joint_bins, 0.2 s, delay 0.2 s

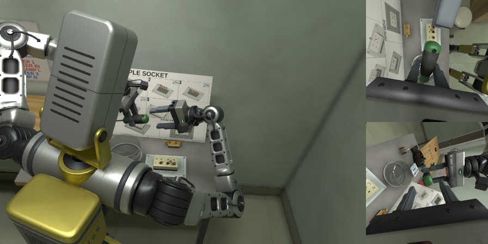R joints 38 29 -22 112 -79 81 51, 392 -35 255, -8 92 -37, -3 37 93, 60. L joints 131 32 -124 115 -54 51 -22, 385 54 220, 3 -32 -95, -100 -9 -1, 32. Torso joints 395. Base. Camera -283 -329 925, 71 21 -68, 35 -93 8

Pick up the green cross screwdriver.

127 126 126 129 125 126 130 140 128 128 128 128 128 128 128 51 128 128 128 128
